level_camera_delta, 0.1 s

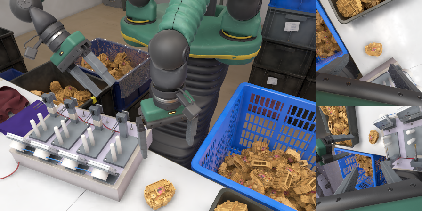R -153 379 551, 64 73 -23, -68 68 28, 62. L 19 465 413, 1 100 1, -94 1 -33, 110. Camera 685, 0 63 78, 100 1 0

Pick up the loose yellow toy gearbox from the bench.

R496505470493500486500 L488546492499492501500
